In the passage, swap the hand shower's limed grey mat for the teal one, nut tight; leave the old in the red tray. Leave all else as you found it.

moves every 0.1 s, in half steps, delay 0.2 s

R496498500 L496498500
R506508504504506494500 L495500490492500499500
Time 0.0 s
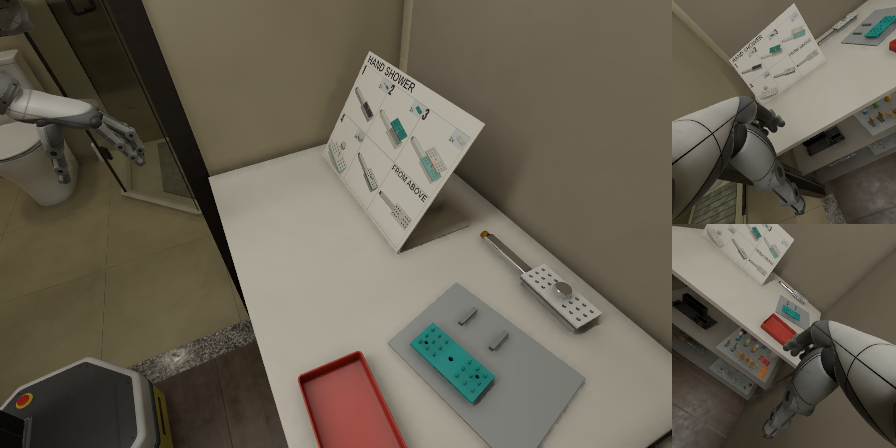C545 R425582251500600500588500548104t509490633i525612635m507613635r489613631e340560183 L392582376500600500412500452104t509510633i525388635m506387635r489387631e329531442

R521524510509516485500 L492502471480500501500
R535532516514522477500 L491504459472500500500
R543532521518524471500 L489504455466500502500
R552528526518524469500 L487500451462498503500
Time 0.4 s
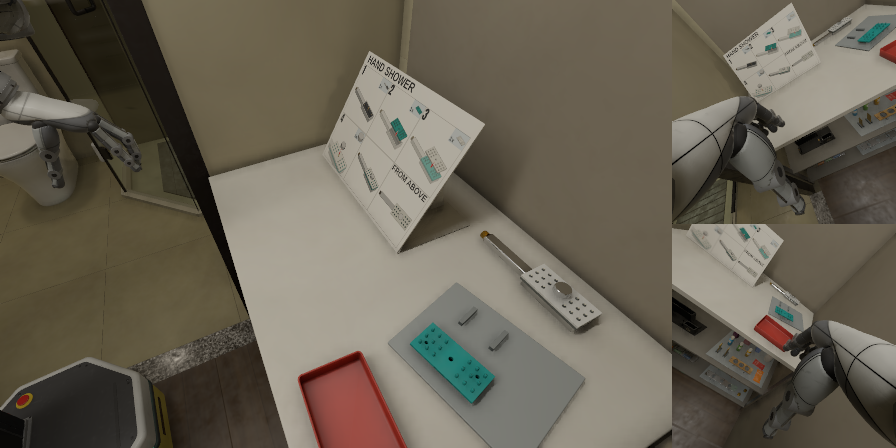C545 R430587253510599506592489539104t509490633i525612635m507613635r489613631e338569187 L391583370499599488412494452104t509510633i525388635m506387635r489387631e329535442

R560526532516520471500 L486498449462496503500
R571522541514516471500 L486494447458496505500
R581520546512514473500 L486488445453496507500
R590520554508510476500 L484482443451496507500
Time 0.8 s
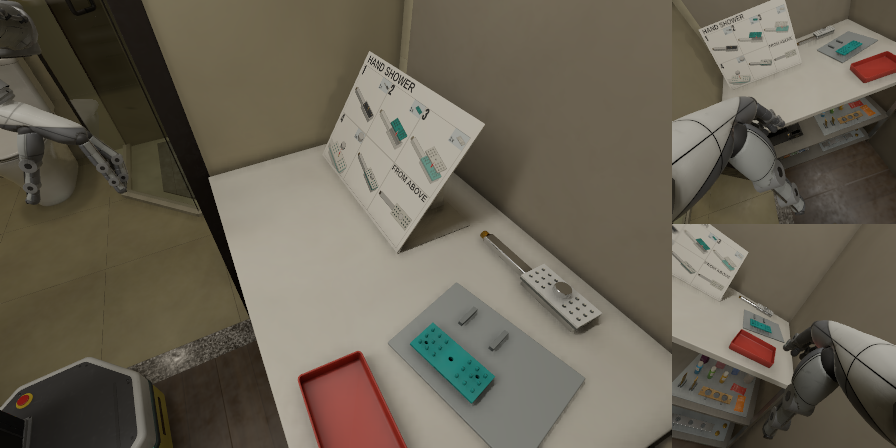C545 R445593260532594515591466522104t509490633i525612635m506613635r489613631e339589200 L388582358497591460414477455104t509510633i525388635m506387635r489387631e327545443

R600520563503508480500 L484476443449494508500e485564489
R607518572501506484500 L486468445447492510500e483568487
R613514580499504490500 L486460447445492512500
R612512588496502496500 L487452451441490514500
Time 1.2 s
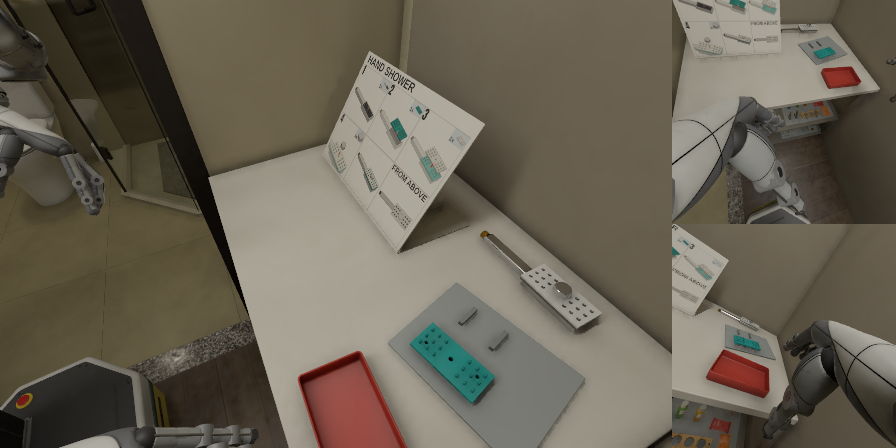C545 R468597273545588516587453515104t509490633i525612635m506613635r489613631e353600220 L385576344494570429418455463104t509510633i525388635m506387635r489387631e323557441

R608508596494502502500 L489444455439490516500
R599504603493500508500 L491438461437490518500
R587500608491500511500 L494430470436490520500
R566500611491498515500 L497424480434488521500
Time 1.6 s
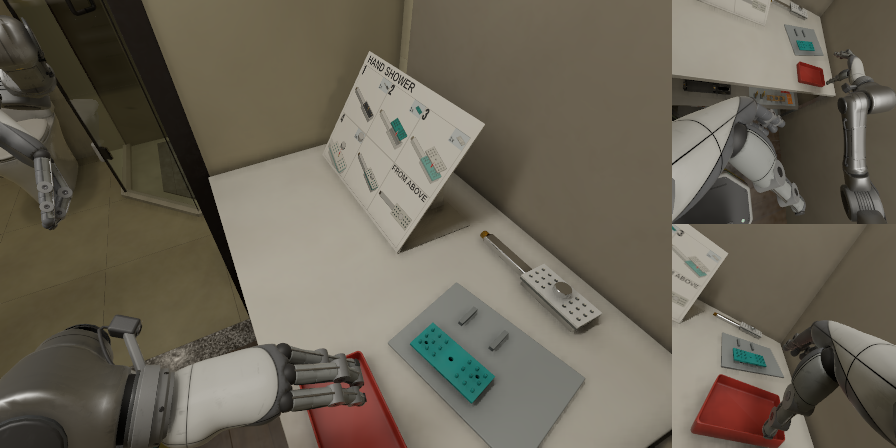C545 R492601293542590512588456516104t509490633i525612635m507613635r489613631e375597243 L384563333493532405427433483104t509510633i525388635m506387635r489387631e320571436

R548500618491498517500 L501420488432488523500e481572453
R528502618491496519500 L506416498430490527500
R508506617490496521500 L511414509428490529500
R490510612490496521500 L516414523428490529500
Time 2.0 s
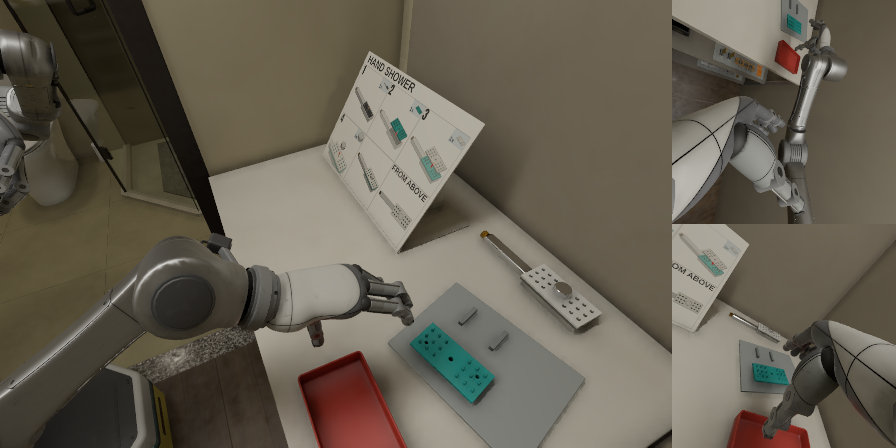C545 R503602317529596506593470521104t509490633i525612635m507613635r489613631e391586266 L385544330501482402442420514104t509510633i525388635m506387635r489387631e316584427

R475514606489496519500 L519414537426490531500
R465518596489496519500 L525418550424492533500e485538461
R460520583491496517500 L528426560423494535500e486524477
R468512556493498510500 L535438573425494537500e485520485
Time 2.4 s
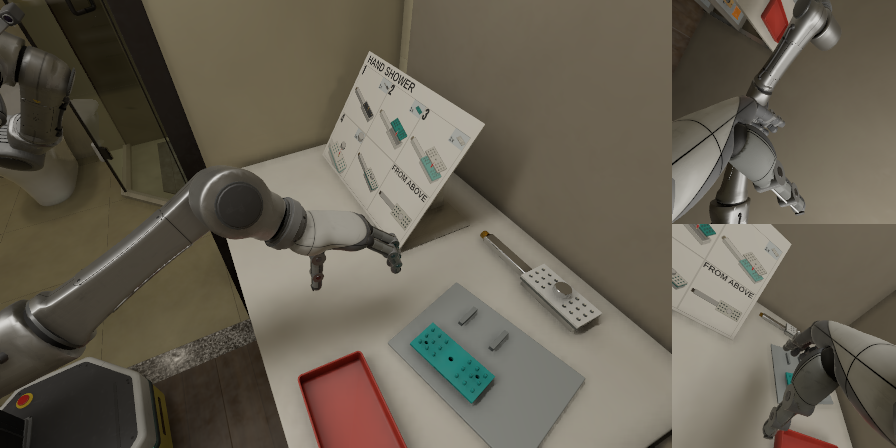C545 R499607340513599499596488525104t509490633i525612635m507613635r489613631e396578286 L391524338517436425459426554104t509510633i525388635m506387635r489387631e313594417

R484502523 L544448585423494539500e487516489
R496498502 L552462594423494541500e486514493
L557478600423494543500e491518481
R496498500500500502500 L561498606423492545500e492522471
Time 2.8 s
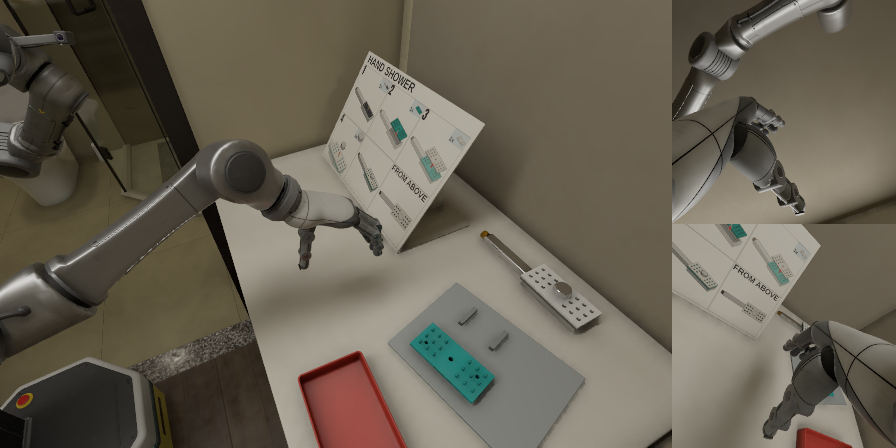C545 R495609347509600496596493526104t509490633i525612635m507613635r489613631e395576292 L404511361546415476476461589104t509510633i525388635m506387635r489387631e311596417

L562514611425490547500e494518476
L561532608427490547500e493510489
L559548606427490547500
L553566600427488547500
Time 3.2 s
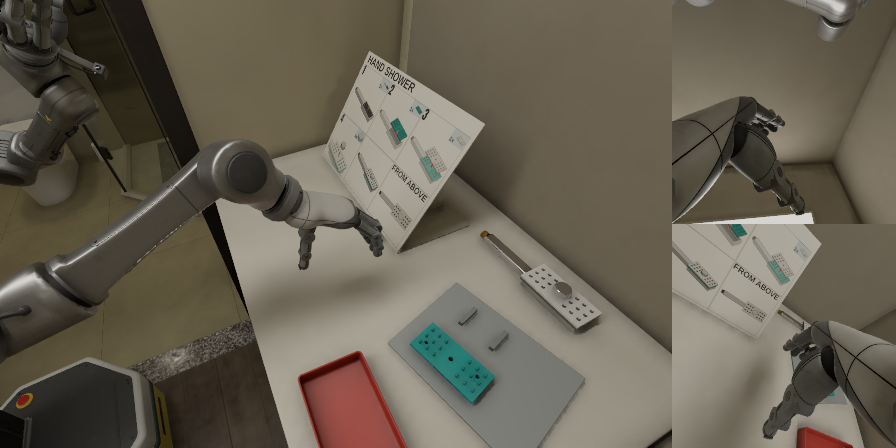C545 R495609347508600496596494526104t509490633i525612635m507613635r489613631e396576292 L418515384571431517477500597104t509510633i525388635m506387635r489387631e309599414

L548578594429488547500
L538588583433488545500
L529594574435488546500
L520598562437486544500
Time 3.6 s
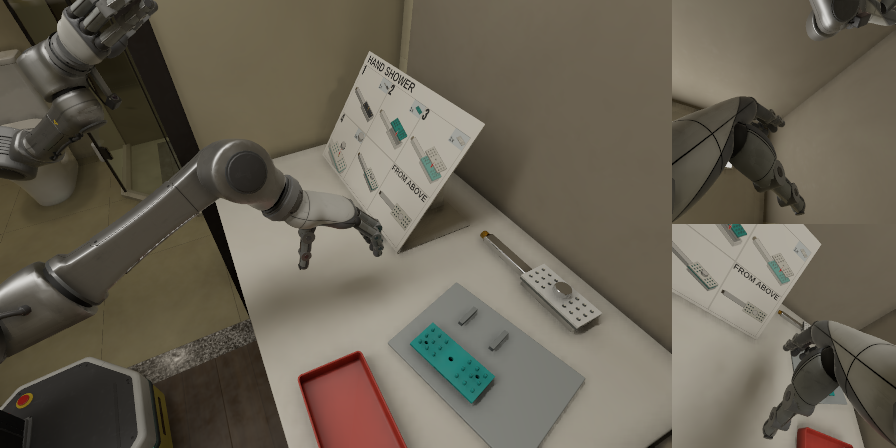C545 R495609347508600496596494526104t509490633i525612635m507613635r489613631e396576292 L430533406585478548462539584104t509510633i525388635m506387635r489387631e306598420

L511600549439486544500
L502598532441488542500
L494592522443488540500
L487588513445488538500
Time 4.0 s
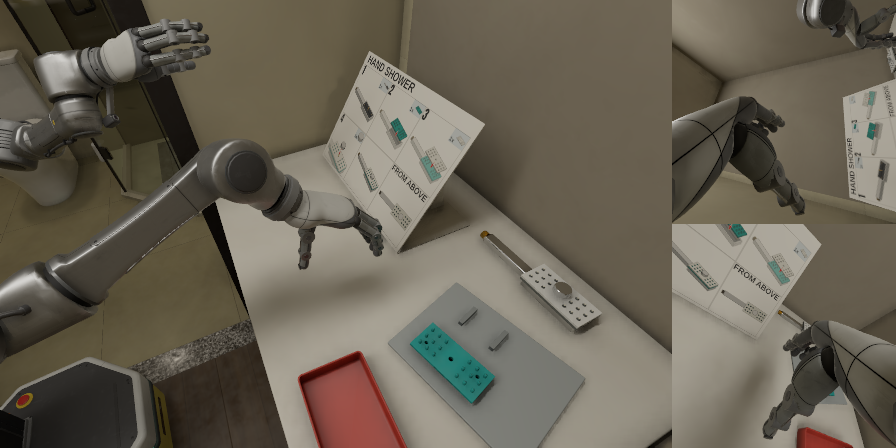C545 R495609347508600496596494526104t509490633i525612635m507613635r489613631e396576292 L433560418577535554437557553104t509510633i525388635m506387635r489387631e304597424

L482580505449488539500
L476570496453488537500
L471560490456486533500
L467550488458486529500
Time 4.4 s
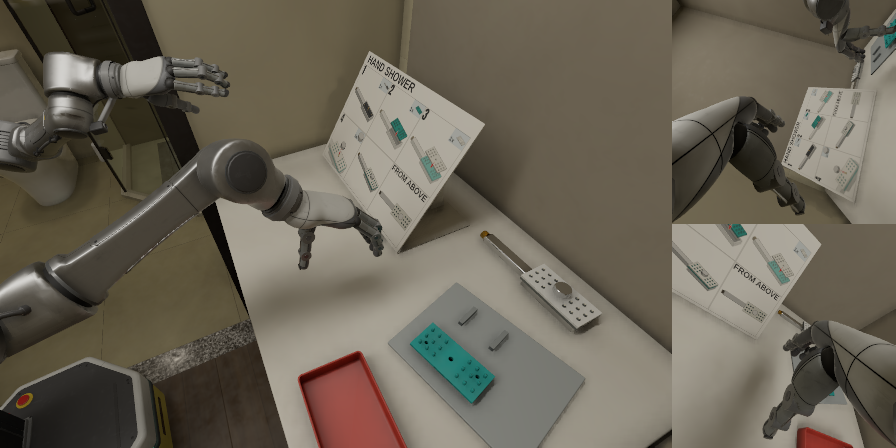C545 R495609347508600496596494526104t509490633i525612635m507613635r489613631e396576292 L428579418558571540418552526104t509510633i525388635m506387635r489387631e304597422

L465542486462486527500
L465534486466484528500
L465524484468484526500
L463516483470486522500
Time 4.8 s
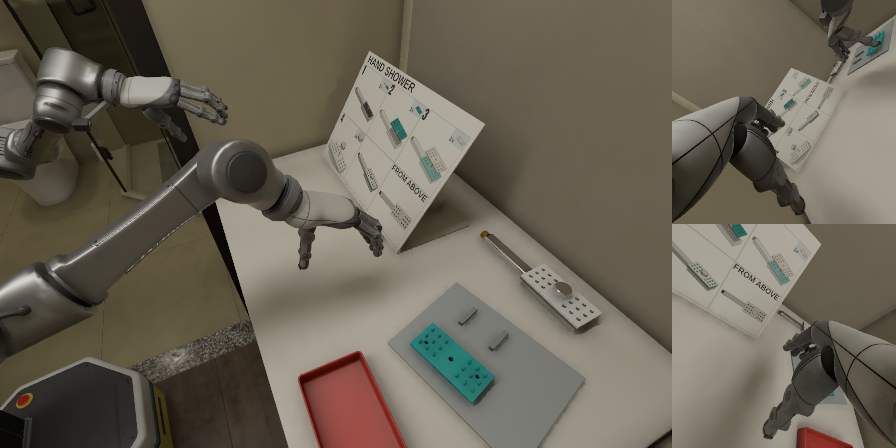C545 R495609347508600496596494526104t509490633i525612635m507613635r489613631e396576292 L421589415540589524408540505104t509510633i525388635m506387635r489387631e305600418

L463510483473486520500e510498495
L465502486477484518500e512492501
R498496500 L467498488479484517500
L467494488481486515500e512492499
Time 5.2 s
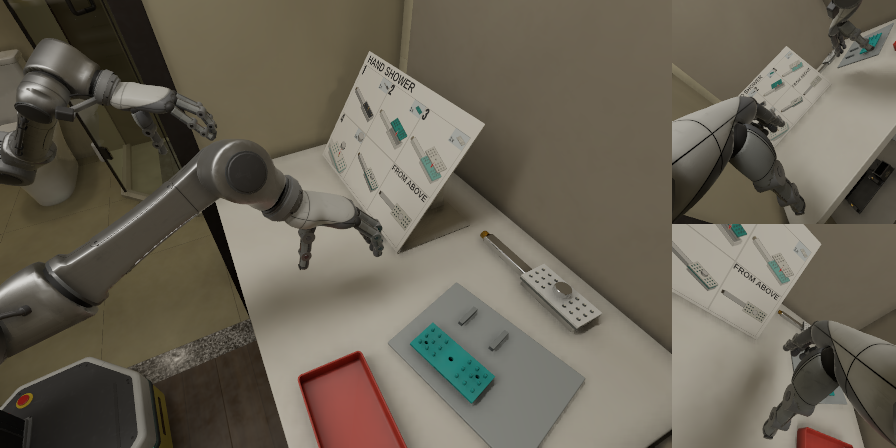C545 R495609347508600496596494526104t509490633i525612635m507613635r489613631e396576292 L413592411524597508404525488104t509510633i525388635m506387635r489387631e306600416

L469492488483486515500e509486515
L470488492485486513500e509486515
L472488492487486511500e510492503
L480488495491490507500
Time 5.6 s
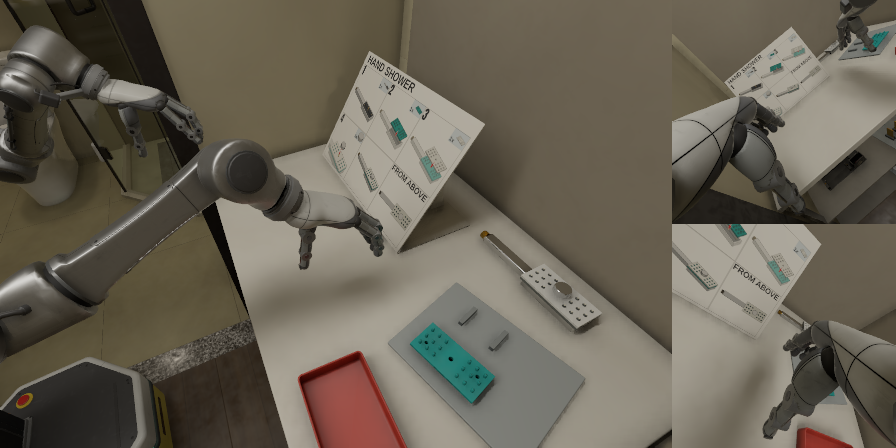C545 R495609347508600496596494526104t509490633i525612635m507613635r489613631e396576292 L406591408513599497404512475104t509510633i525388635m506387635r489387631e307599417

L490494497
hold
L498498500
hold
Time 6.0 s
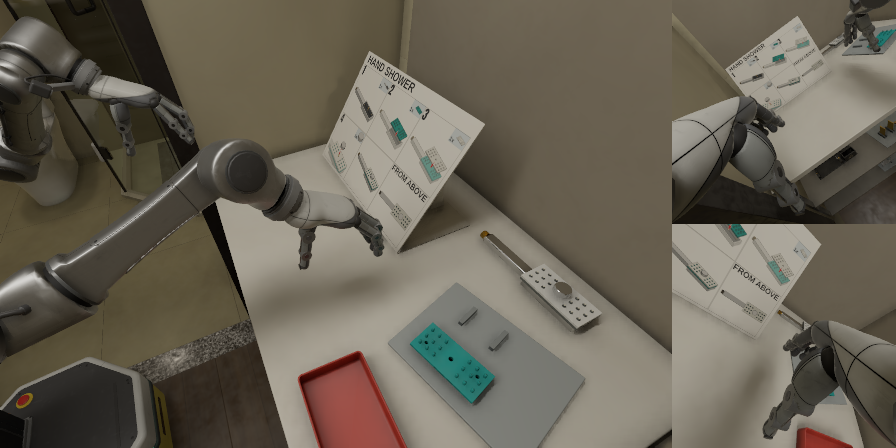C545 R495609347508600496596494526104t509490633i525612635m507613635r489613631e396576292 L403590407510599493405508470104t509510633i525388635m506387635r489387631e308599416

hold
hold
R494496500 L496496500
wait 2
R496496500 L496498500
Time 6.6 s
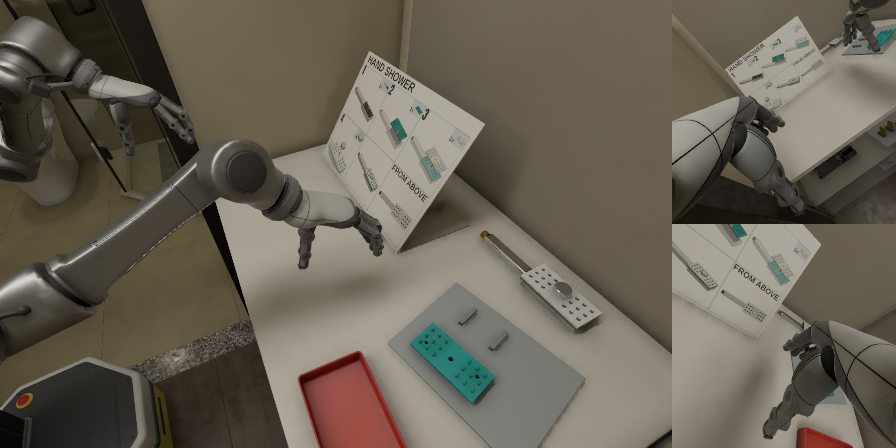C545 R495609347508600496596494526104t509490633i525612635m507613635r489613631e396576292 L403589407510599494405508470104t509510633i525388635m506387635r489387631e308598416

hold
R496498500
R496508498e502504502 L498508500e502510500
R498522500e504520502 L498524500e502524500
R498532500e502530506 L498534500e502534500
R498528500e502528506 L498530500e502530500
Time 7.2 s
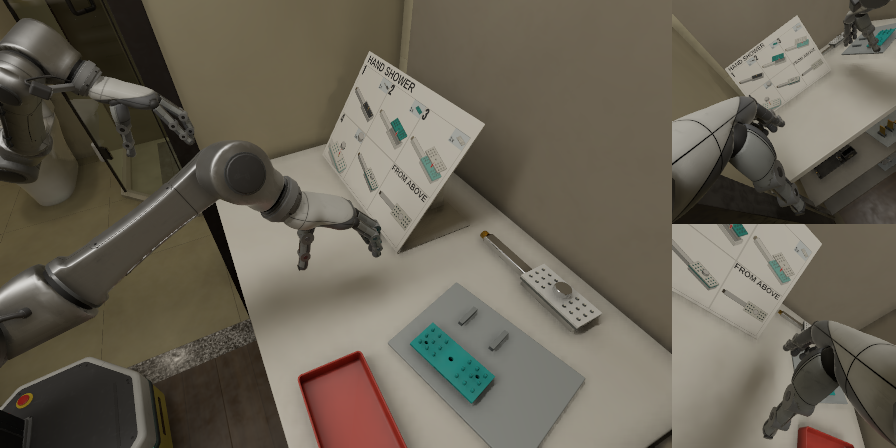C545 R495611347508600496596493526104t509490633i525612635m507613635r489613631e396579291 L403592407510599494405508470104t509510633i525388635m506387635r489387631e308601416

R498516500e502516506 L498516500e502518500
hold
hold
hold
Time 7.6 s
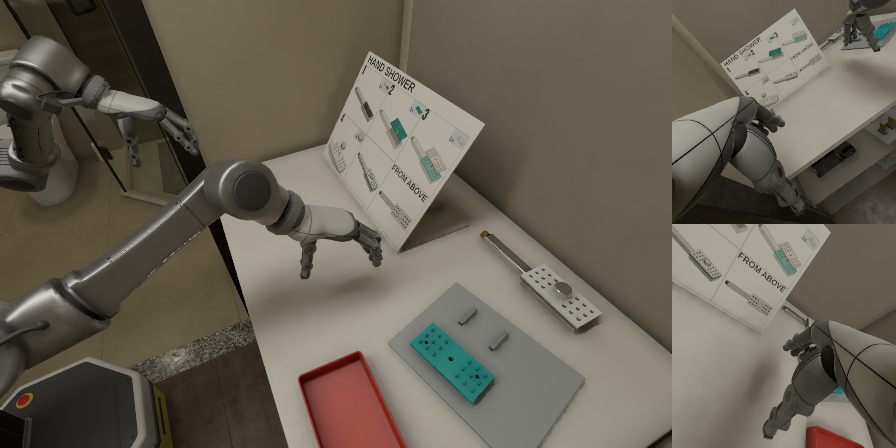C545 R495616347508600496596493526104t509490633i525612635m507613635r489613631e396583292 L403597407510599494405508470104t509510633i525388635m506387635r489387631e309606416

hold
hold
B502498500
B506493501
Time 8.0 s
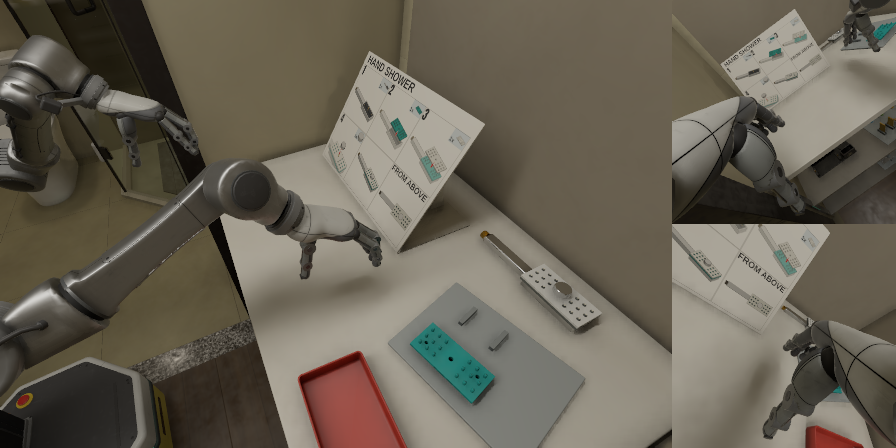C545 R495616347508600496596493526104t509490633i525612635m507613635r489613631e396583292 L403597407510599494405508470104t509510633i525388635m506387635r489387631e309606416

B512485502
B518478503
L504500494500500500500 B524471504
B529465505
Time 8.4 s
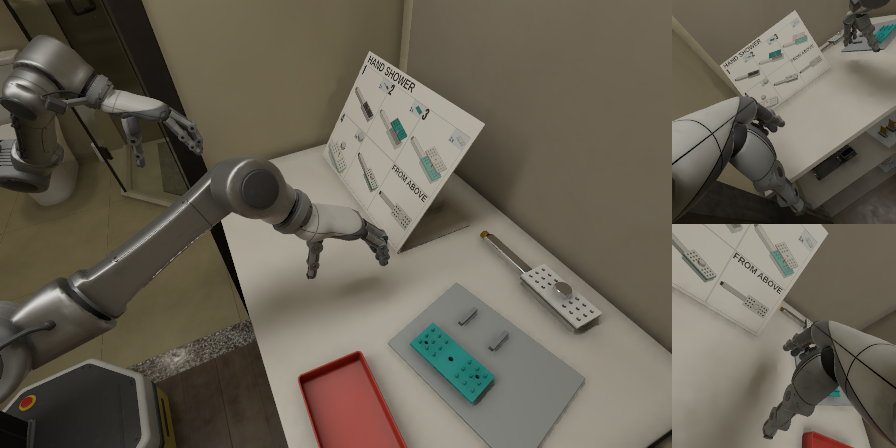C545 R501615346508600496596493526104t509490633i525612635m507613635r489613631e403583290 L409596405510599493405508470104t509510633i525388635m506387635r489387631e315606413

B534460506
B538456507
B540452507
B542449507
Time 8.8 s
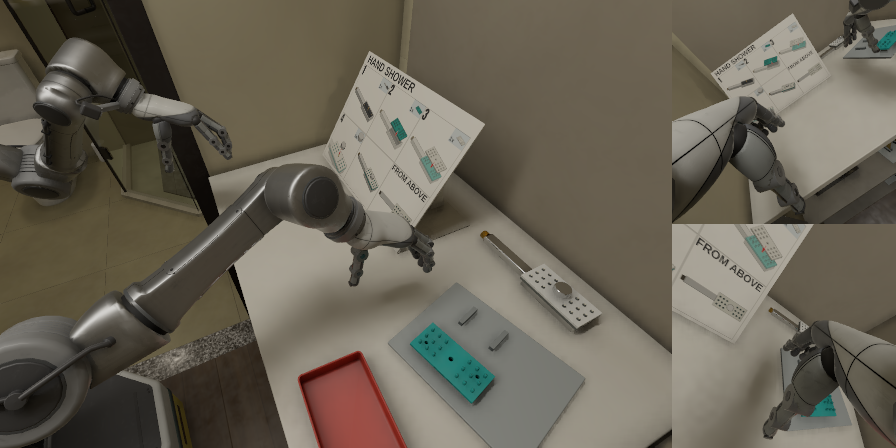C545 R525616342508600496596493529104t509490633i525612635m507613635r489613631e424583284 L432597399511599493406508468104t509510633i525388635m506387635r489387631e334606406

L498498498 B544448507
B545447507
B544448507
B542450508
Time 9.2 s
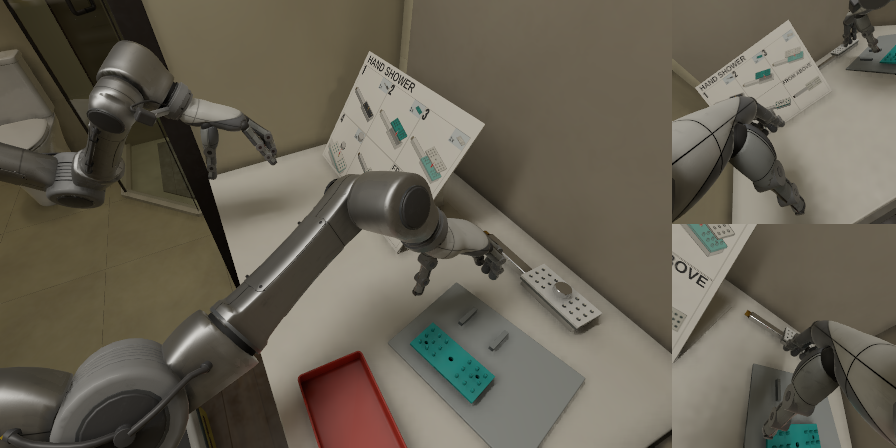C545 R549616337508600497595494530104t509490633i525612635m507613635r489613631e452583277 L455597392511599494406508466104t509510633i525388635m506387635r489387631e360606397

R494496499 B540453507
B537456506
B533460506
B528466505
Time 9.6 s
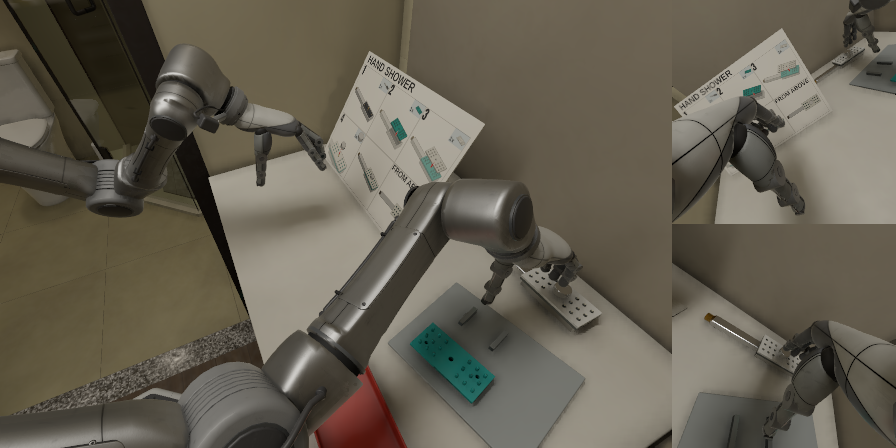C545 R574616333508600497594494532104t509490633i525612635m507613635r489613631e479583271 L478597386511599494407508464104t509510633i525388635m506387635r489387631e383606389

B523473504
B517479503
B511486502
B505494501
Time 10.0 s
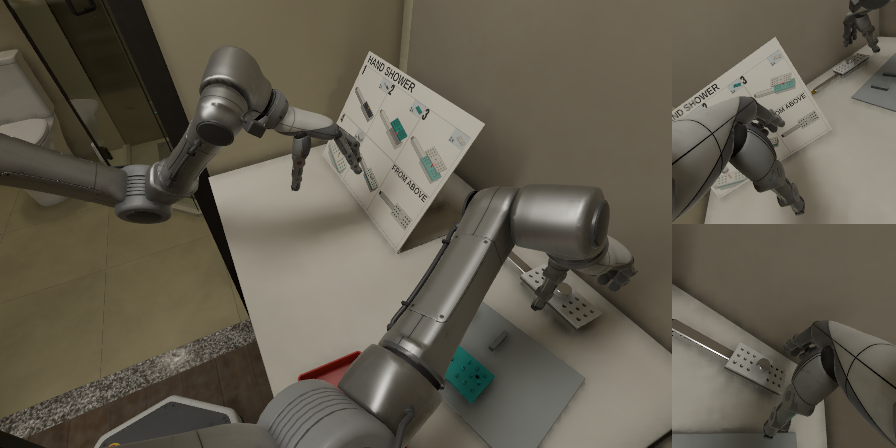C545 R589616331508600497594494534104t509490633i525612635m507613635r489613631e494583267 L493597383511599494408508463104t509510633i525388635m506387635r489387631e397606385

hold
hold
hold
Rr500495501
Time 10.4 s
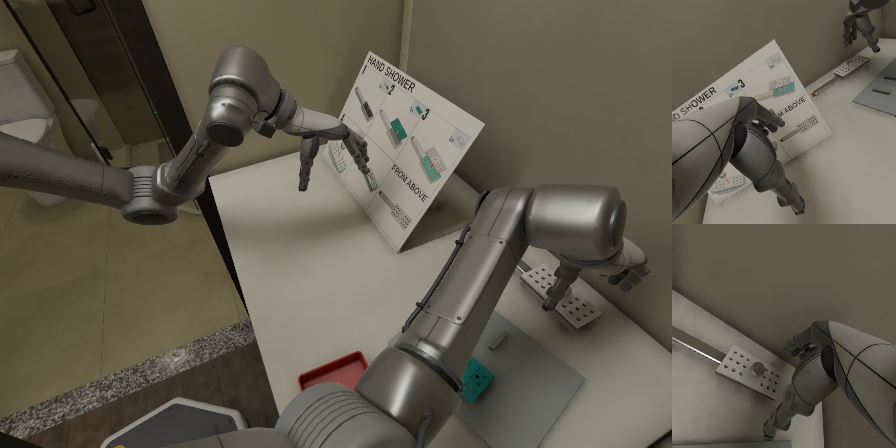C545 R590615331508600497594493534104t509490633i525612635m507613635r489613631e496583267 L494596383511599494408508462104t509510633i525388635m506387635r489387631e399606384

Rr499471498
Ri501500500r499437474
Rr501439447
Rr505467447
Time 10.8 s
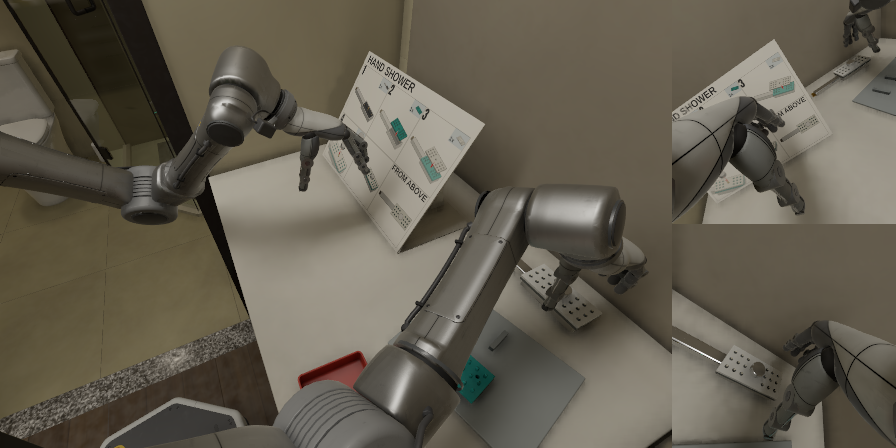C545 R591616331508600497594494534104t509490633i525612635m507613635r484562618e496583267 L494597383511599494408508462104t509510633i525388635m506387635r489387631e399606384

Rr502494469
Rr499499491
Rr500499495
R498498502t500502500i500498500m500498500
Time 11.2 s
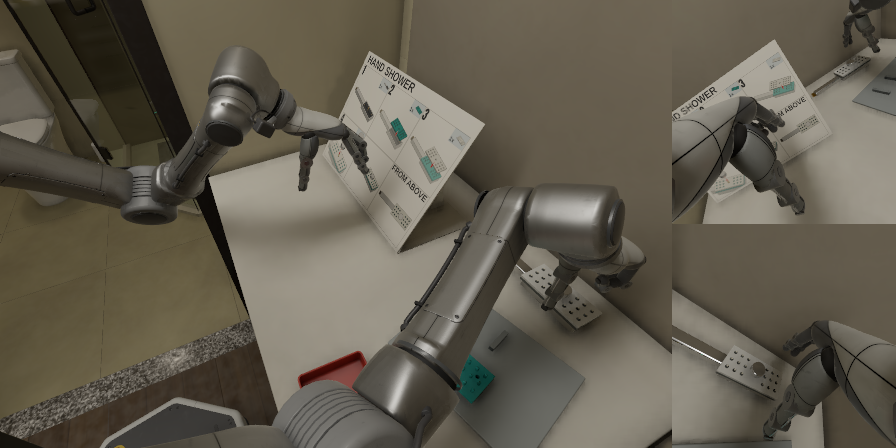C545 R590616331508600497594494534104t509490633i526612635m507613635r489544575e496583267 L494597383511599494408508462104t509510633i525388635m506387635r489387631e399606384

R497500510502498502500
R497504520503496505500t501504500i500498500m500498500
R498506528507494507500t501504500i500497500m500495500
R499510534507492507500t500509502i500495501
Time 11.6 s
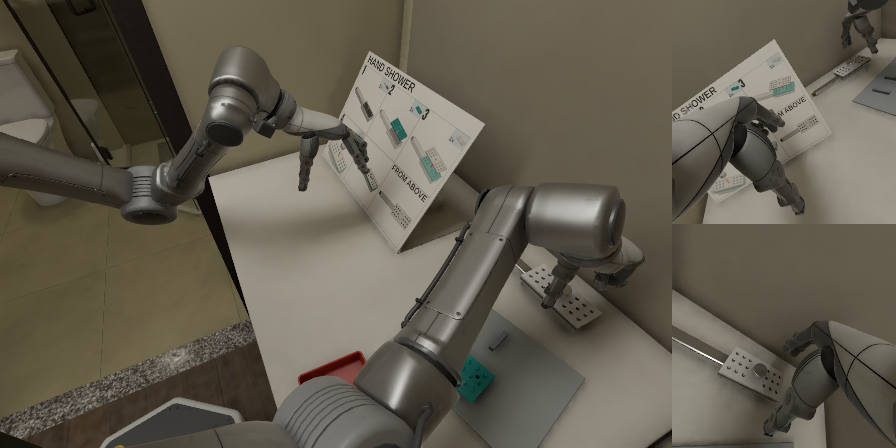C545 R591616333506600498594495535102t509493633i526610635m506611635r489543571e496582269 L494597383511599494408508462104t509510633i525388635m506387635r489387631e399606384

R498510538509490507500t500502500i500499500m500499500
R499514534509490509500t501504500i500497500m500498500
R498518528507492507500i500496500m500495500
R497528522505496505500t501504500i500495500m500492500
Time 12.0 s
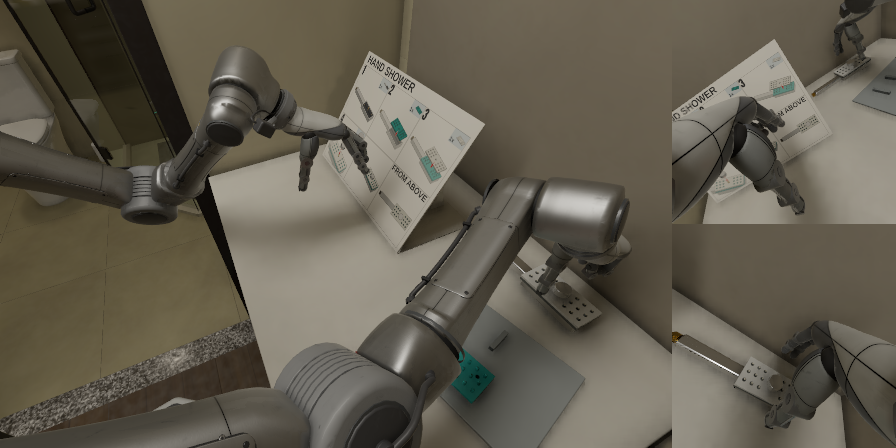C545 R591620341499600504591499541092t510498634i526606635m506607635r489543571e497576276 L494597383511599494408508462104t509510633i525388635m506387635r489387631e399606384

R496542512t501505500i500495500m500495500
R497546506t501507500i500494500m500494500
R496542501t501509500i500492500m500493500
R494526497t502510500i500490500m500490500
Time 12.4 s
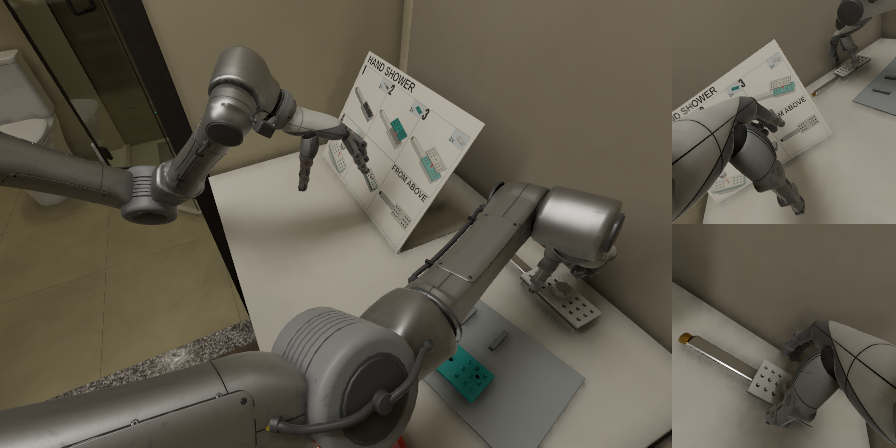C545 R591629345496600506590501543079t511505634i526599635m506600635r489543571e496572282 L494597383511599494408508462104t509510633i525388635m506387635r489387631e399606384

R493512495t502511500i500489500m500490500
Rt502511500i500489500m500489500
Rt500498500i500489500m500489500
Rt500504500i500498500m500499500
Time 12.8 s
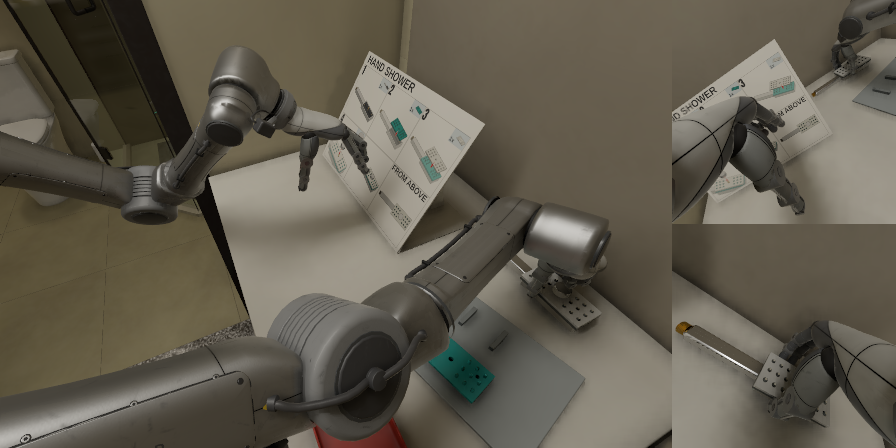C545 R591633345497600506590500543056t513515634i526586636m506587635r489543571e495572284 L494597383511599494408508462104t509510633i525388635m506387635r489387631e399606384

Rt501519498i499493499m500494498r500500497
Rt503535493i499489498m500490497
Rt503537491i498486497m500487496r500500497
Rt504538490i498481496m500482495r500500497
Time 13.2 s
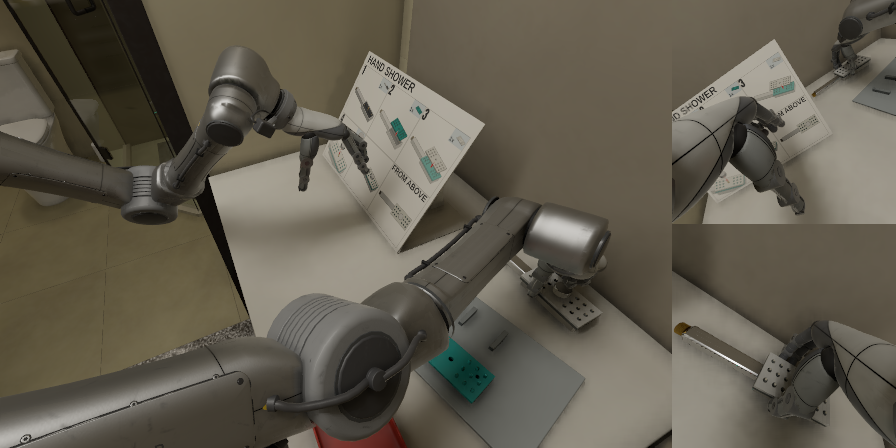C545 R591633345497600506590500543053t513516634i526585636m507585635r489543569e495572284 L494597383511599494408508462104t509510633i525388635m506387635r489387631e399606384

Rt503536490i498480496r500500497
Rt503536490r500500497
R492494497t503536490r500501497
Rt503536490r500501497
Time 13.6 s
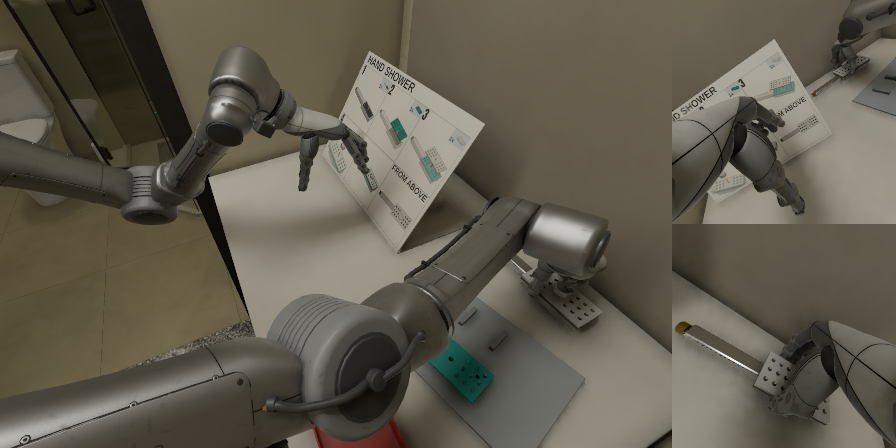C545 R591633345497600506590500543052t513517634i526585635m507585635r489543565e495572284 L494597383511599494408508462104t509510633i525388635m506387635r489387631e399606384

Rt503536490r500501497
Rt503536490
Rt503536490r500501498
R492494497t503536490
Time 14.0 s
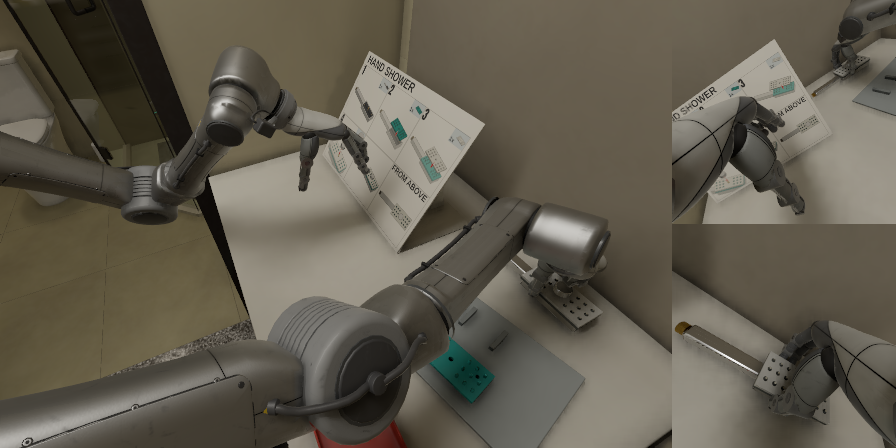C545 R591633345497600506590500543052t513517634i526585635m507585635r489545561e495572284 L494597383511599494408508462104t509510633i525388635m506387635r489387631e399606384

R492480497t503536490r500502499
R492462497t503536490
R492446497t503536490
R489440494t503536490
R471450490500498500500t503536490
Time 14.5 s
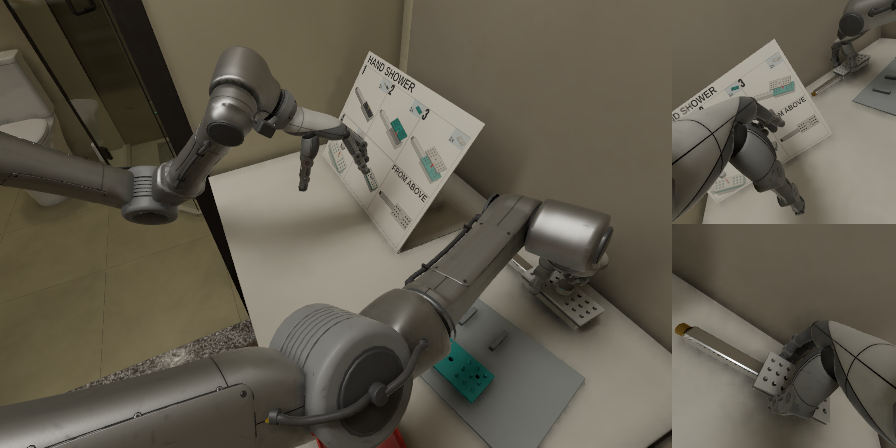C545 R591629345497600506590500543052t513517634i526585635m507585635r489547560e496574280 L494597383511599494408508462104t509510633i525388635m506387635r489387631e399606384

R450464482t503536490
R434482470t503536490
R425490464500498500500t503536490
R418496465t503536490
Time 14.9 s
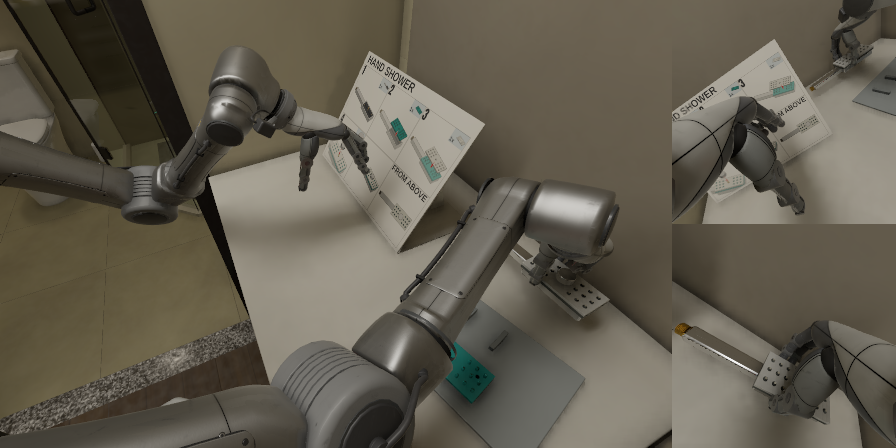C545 R584620342498600507590499543052t513517634i526585635m507585635r489547560e493586270 L494597383511599494408508462104t509510633i525388635m506387635r489387631e399606384

R416496465500498502500t503536490e471554451
R416496467499496504500t503536490
R416496465t503536490
R418498465t503536490
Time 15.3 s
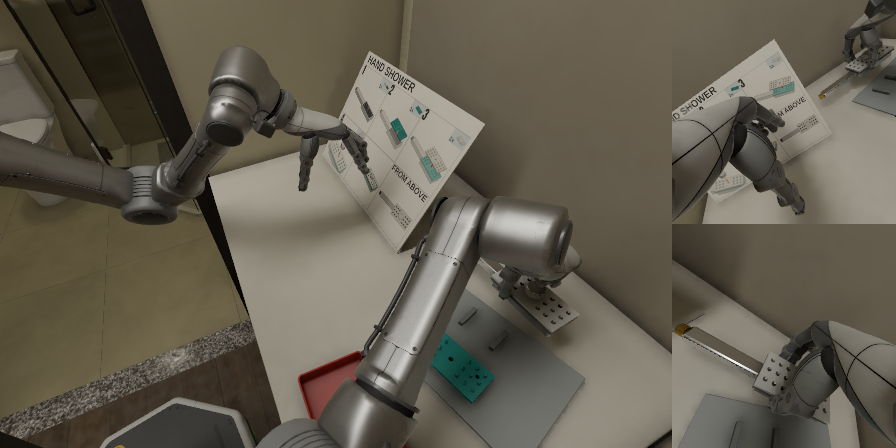C545 R567620334498600507590499544052t513517634i526585635m507585635r489547560e486600258 L494597383511599494408508462104t509510633i525388635m506387635r489387631e399606384

R418498467500498502500t503536490
R414496479t503536490
R412496493498496502500t503536490
R415498515498486502500t503536490
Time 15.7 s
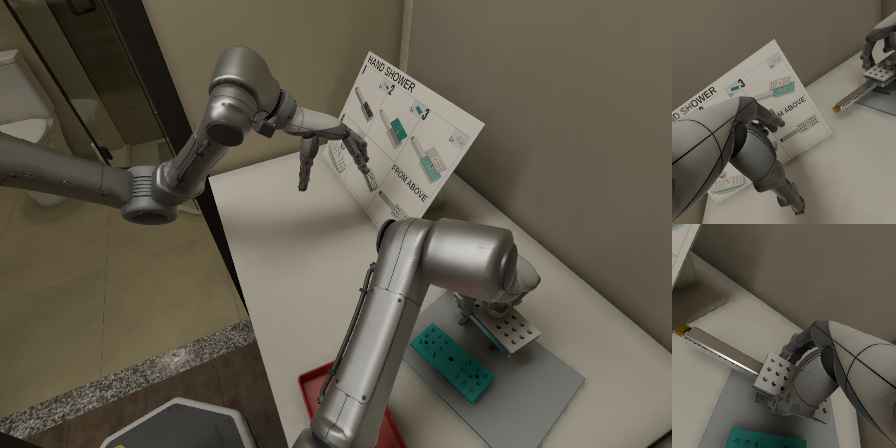C545 R549620327498600507589499545052t513517634i526585635m507585635r489547560e476610250 L494597383511599494408508462104t509510633i525388635m506387635r489387631e399606384

R421498539500476502500t503536490
R431496556500472502500t503536490
R437496565500474502500t503536490
R443496568500476502500t503536490
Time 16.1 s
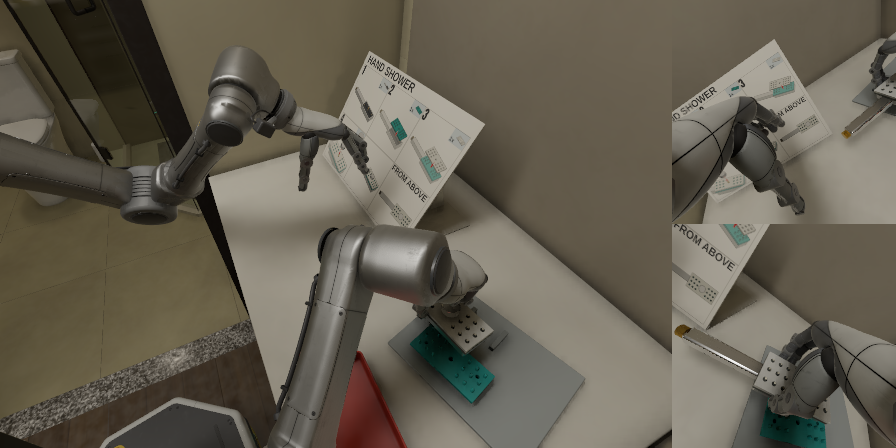C545 R532620332497600506583499556052t513517634i526585635m507585635r489547560e471614251 L494597383511599494408508462104t509510633i525388635m506387635r489387631e399606384

R445494569500474502500t503536490
R445494567500476500500t503536490
R448494565502478500500t503536490
R458496552502480500500t503536490
